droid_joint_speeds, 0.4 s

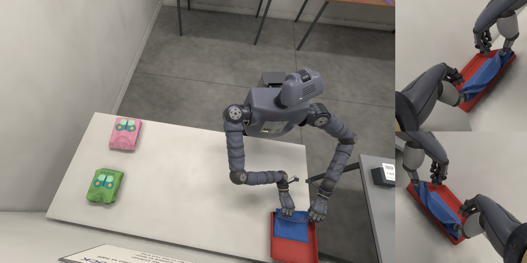R joints 66 -1 -112 87 -5 -83 102, 541 123 84, 55 -1 -84, 82 21 54, 28, tips 15 25 124, 21 68 125, 4 68 125, -13 68 122, -28 71 110. L joints 17 59 -43 101 25 -7 24, 565 260 83, 52 -19 -83, -69 48 -54, 28, tips 15 -25 125, 21 -68 125, 4 -69 126, -12 -69 122, -27 -71 109. Torso joints 730. Base. Camera 559 -423 1298, -42 1 -91, 0 100 1

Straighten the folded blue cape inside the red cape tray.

[0.01, 0.01, 0.03, 0.09, 0.02, -0.06, -0.02, 0.67, 0.000, -0.004, 0.000, 0.000, 0.003, 0.000, 0.000, 0.003, 0.000, 0.000, 0.005, 0.000, 0.000, 0.003, 0.000, -0.06, 0.06, 0.07, 0.11, 0.00, -0.06, 0.02, 0.66, -0.001, 0.005, 0.000, 0.000, -0.004, 0.000, 0.000, 0.000, 0.000, 0.000, -0.003, 0.000, -0.001, -0.003, 0.000, 0.000, 0.000, 0.000, 0.000]
